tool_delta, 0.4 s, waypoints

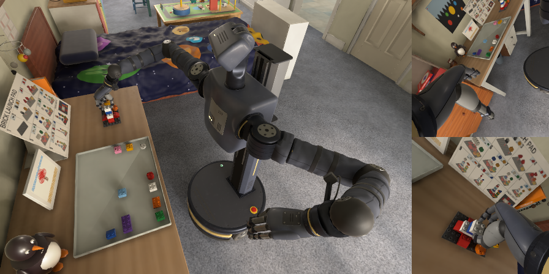R -540 820 958, 1 100 0, -93 1 -37, 19, tips 15 23 124, 15 69 125, 6 45 62, -10 43 56, -22 42 51. L 194 618 222, 0 100 0, 96 0 -27, 96, tips 15 12 123, 21 -106 124, 4 -106 125, -13 -107 122, -28 -104 102. Base. Camera 902, 1 74 67, 100 -2 0

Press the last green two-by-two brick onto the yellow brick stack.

R503500492500500500512t500492500i499509500m500499510r500498505l500498505 L500501500500500500500 B501500500
